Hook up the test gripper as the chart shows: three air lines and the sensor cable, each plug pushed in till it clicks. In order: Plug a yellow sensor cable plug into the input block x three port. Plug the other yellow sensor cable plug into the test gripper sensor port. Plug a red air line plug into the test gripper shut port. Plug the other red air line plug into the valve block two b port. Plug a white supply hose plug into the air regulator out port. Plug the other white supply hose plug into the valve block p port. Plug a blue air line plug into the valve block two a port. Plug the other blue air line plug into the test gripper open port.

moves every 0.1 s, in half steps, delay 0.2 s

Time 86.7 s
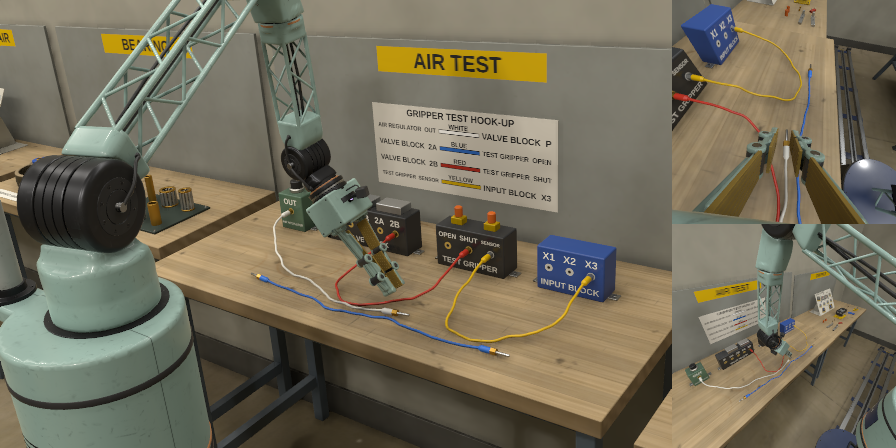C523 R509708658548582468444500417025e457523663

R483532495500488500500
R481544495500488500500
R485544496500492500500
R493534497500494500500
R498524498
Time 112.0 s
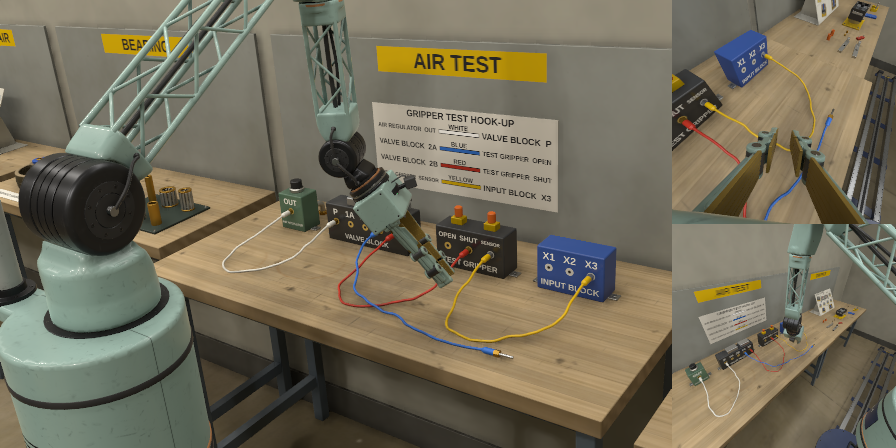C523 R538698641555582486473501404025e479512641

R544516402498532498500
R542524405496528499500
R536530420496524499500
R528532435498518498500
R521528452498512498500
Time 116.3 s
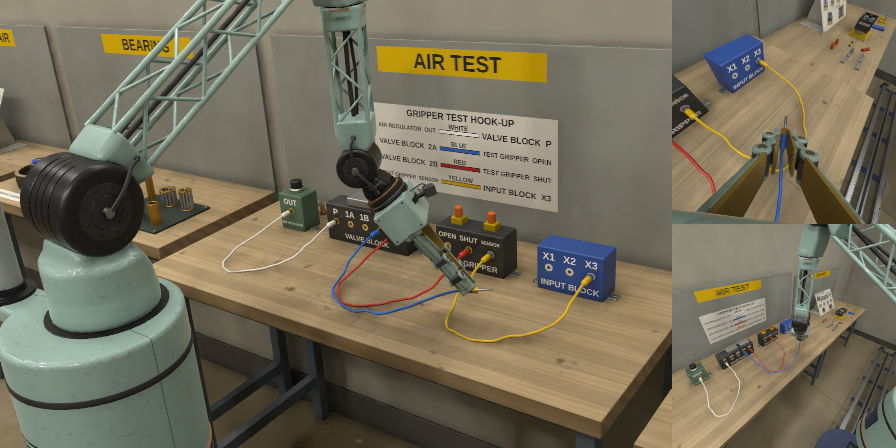C523 R547700636558581492488499401012e490514633

R485502563502462502500
R483504561502462502500
R483504561502462502500
R485504563505462503500
R486504565505462503500
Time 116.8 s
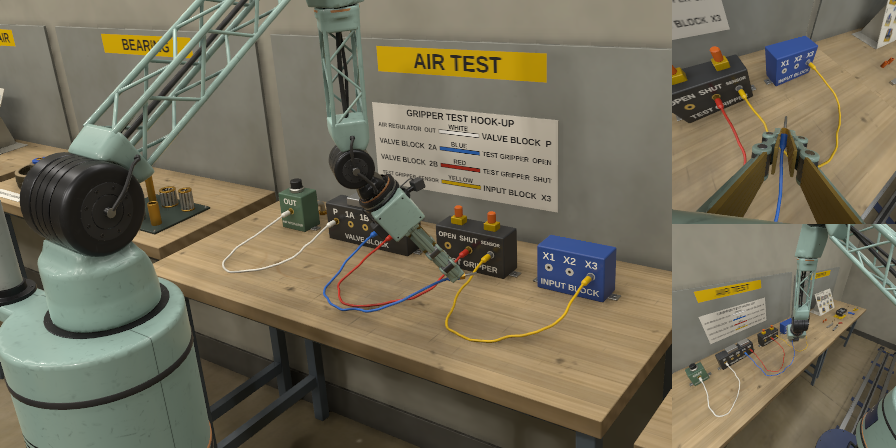C523 R542701653557581511522498402012e487514636

R484504567503460504500
R482502569502460502500
R483504571502460502500
R483506575505462503500
R486508581505464503500
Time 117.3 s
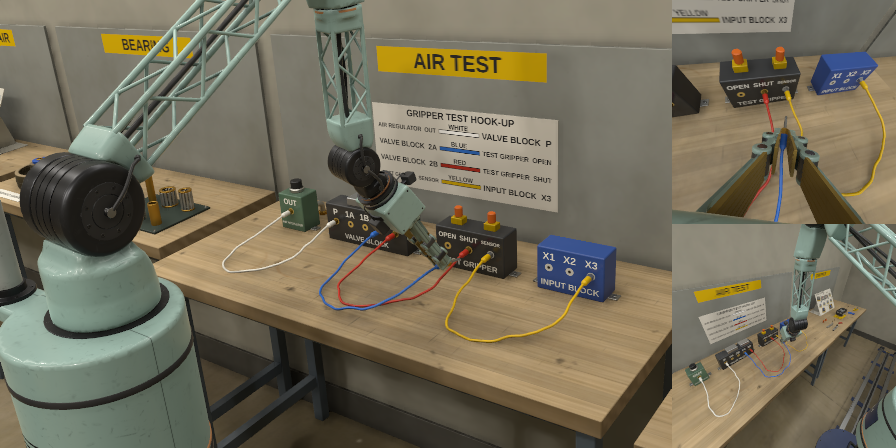C523 R538701671550582529553498415012e487515636

R491510584503464504500
R499516575503470504500
R507520560502478502500
R512518539
R514514524
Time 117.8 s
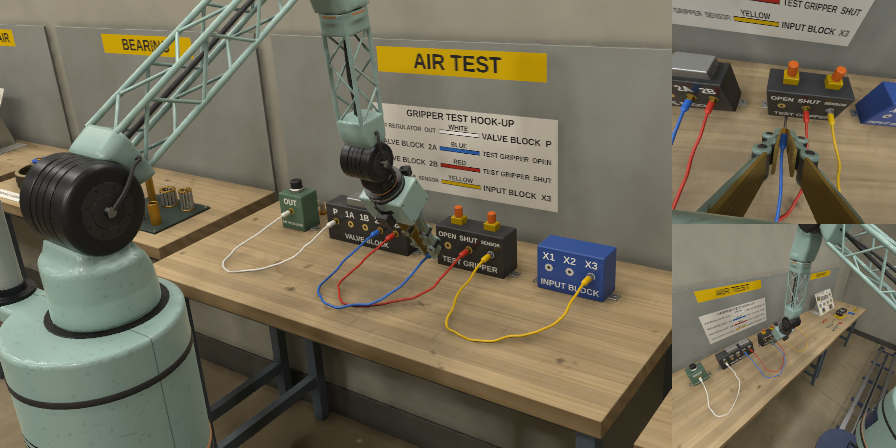C523 R535705692538583542575499434012e488518639

R510508511
hold
hold
hold
hold
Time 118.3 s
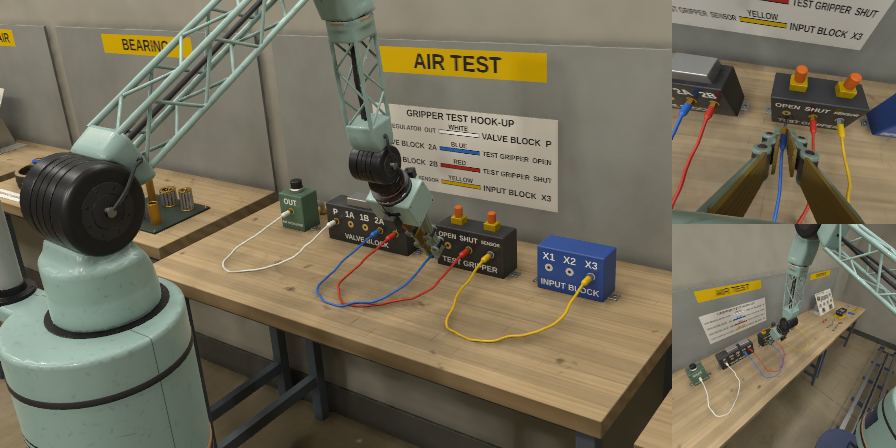C523 R537707696536582544577500437012e489522640

R502502502500498502500
R502502502499498504500
R505502503
R505500505
R507500507
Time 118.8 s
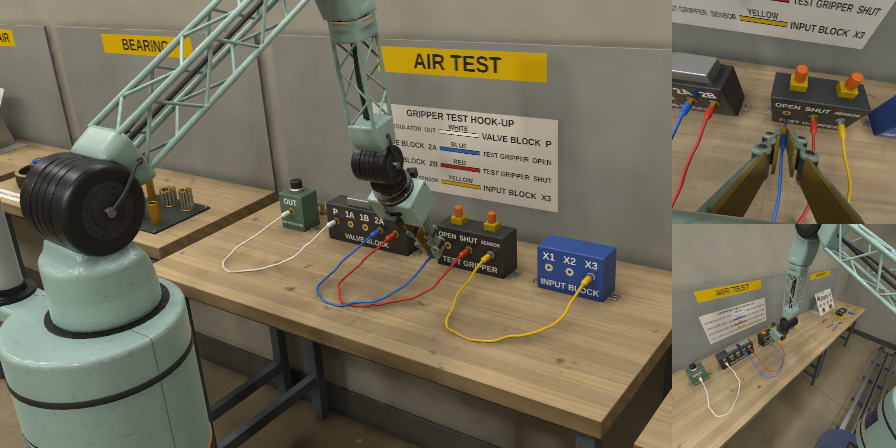C523 R538707697534583544578501437012e490522640

R505500509
R505498507
R505498505
R505500505
R503500506
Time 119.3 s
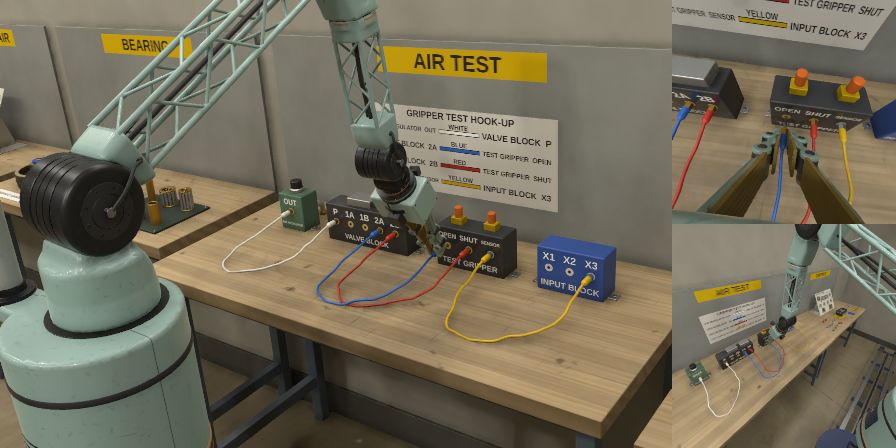C523 R539707699534583544578501437012e490523640

hold
hold
hold
hold
R507500507
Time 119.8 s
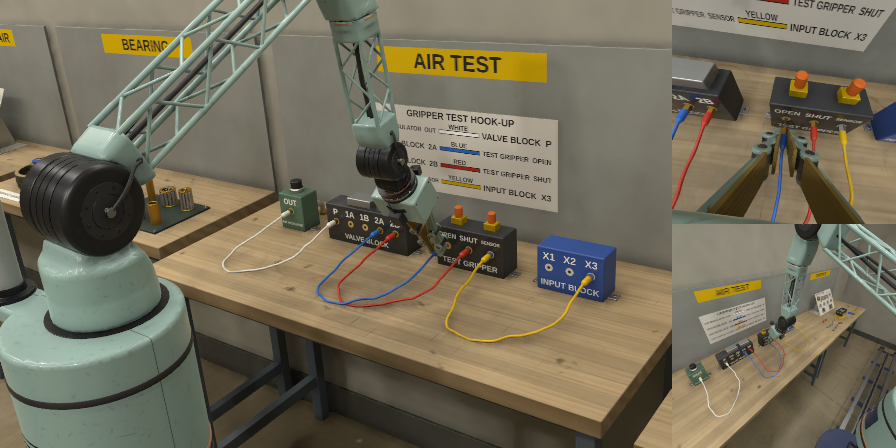C523 R540707699535583544578501437012e490523640

R515500516
R517500522
R520498525
R520500525
R525498529
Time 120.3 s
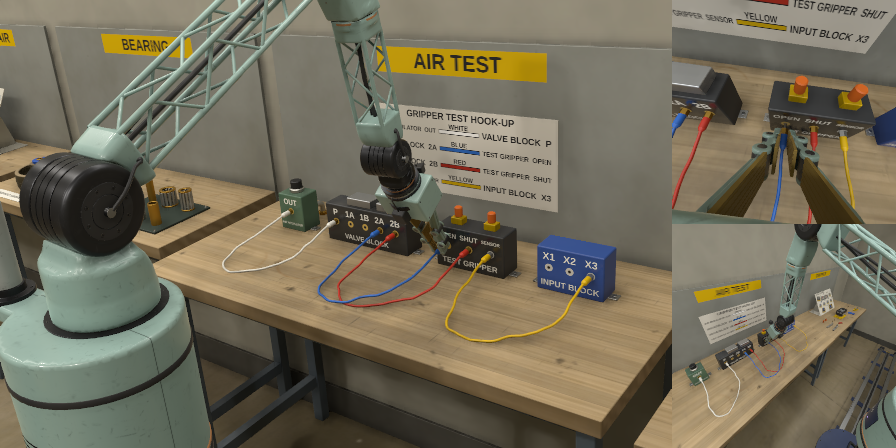C523 R542707702534583544578501437012e490523640

R520498525
hold
R510498513
hold
R510498513
